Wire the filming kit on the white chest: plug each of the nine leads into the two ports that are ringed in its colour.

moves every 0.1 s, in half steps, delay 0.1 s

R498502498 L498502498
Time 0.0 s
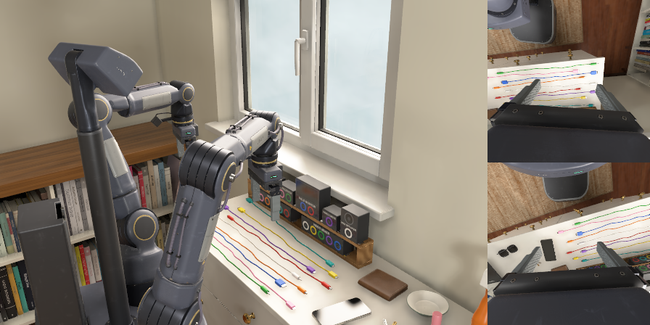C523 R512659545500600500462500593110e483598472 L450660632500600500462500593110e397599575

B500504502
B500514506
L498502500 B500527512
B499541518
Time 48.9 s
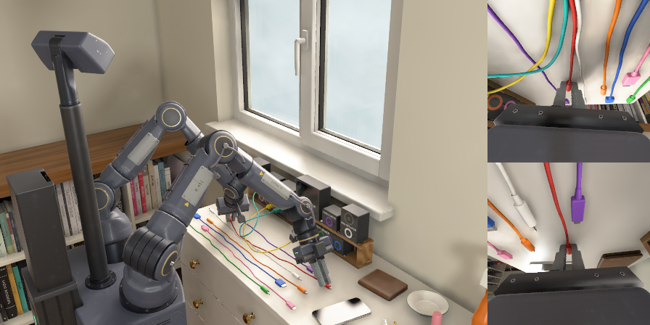C523 R555728559530584455583500556010e477627579 L482728662487584553403500477010e438619635

R485432515500476500500 L492420464500524500500
R485438521500468500500 L491420456500530500500
R487446523500464500500 L491424454500536500500
R489452523500462500500 L491430454500538500500
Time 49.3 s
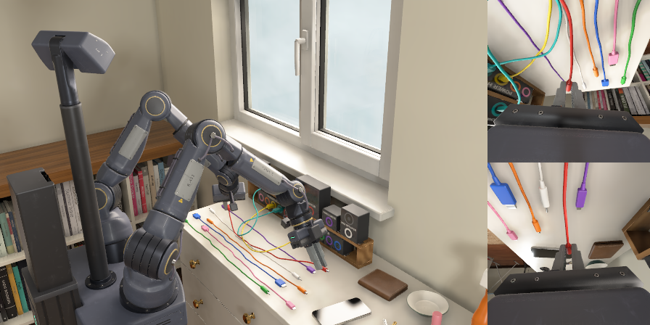C523 R552715563538584461571500570010e469616573 L481712655497584554400500495010e424608632

R489452523500462500500 L493432456500538500500
R487452523500462500500 L500438460500538500500
R487452523500462500500 L512448469500538500500
R488454525500462498500 L531464482500538500500
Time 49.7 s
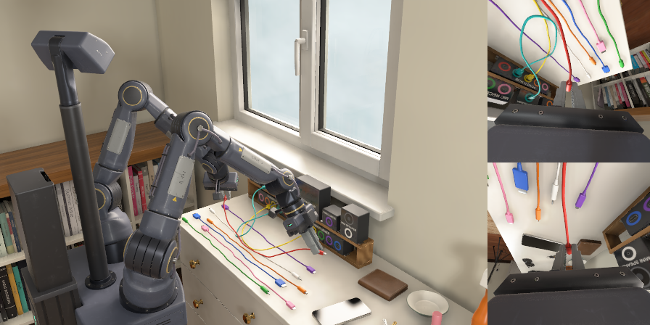C523 R550704568547584473549500587010e462607563 L480698646513584553403500523010e411602632

R488456525500464498500 L548480493500536500500
R488462529500464500500 L562494506500536500500
R486470535500462500500 L575504513500538500500
R484482539500462500500 L581512519500538500500e530522528
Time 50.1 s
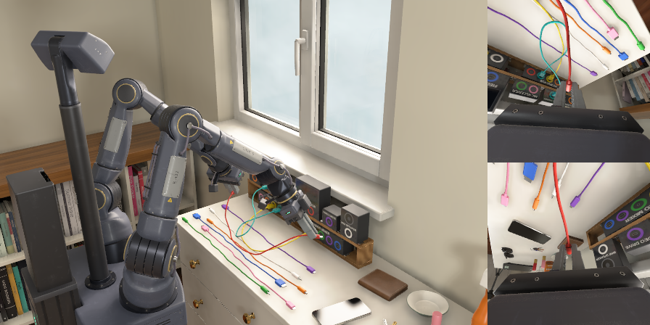C523 R547695574553584487523500597010e458601552 L492694646526584547413500549010e413604634

R485492543500464500500 L581514517500538498500
R485500549500464500500 L583514515500538498500
R485506553500462500500 L583518509500538498500
R483510555500462500500 L580530503500538498500
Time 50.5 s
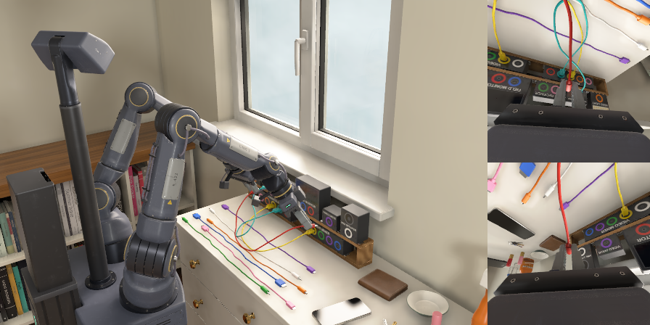C523 R545693583555584500500500600010e458600548 L507696649537584539427500568010e419608639

R483510553500462500500 L574542499500534498500
R481510555502462500500 L554558503502522500500
R483510553502462500500 L530570506
R483510553500462500500 L516578507500502498500
